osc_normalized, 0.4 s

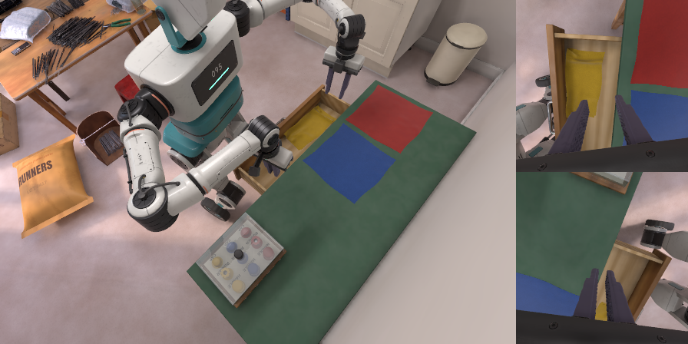R 397 -105 921, 0 11 -99, -100 0 0, 13. L 419 314 899, -1 -10 -100, 100 0 -1, 46. Base. Camera 631 -427 1702, -32 33 -89, 84 54 -10

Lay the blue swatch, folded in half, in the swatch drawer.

[0.207, 0.195, -0.086, 0.002, 0.000, -0.093, 0.28, 0.245, -0.129, -0.059, -0.001, 0.000, -0.095, 0.29, 0.000, 0.000, 0.000]
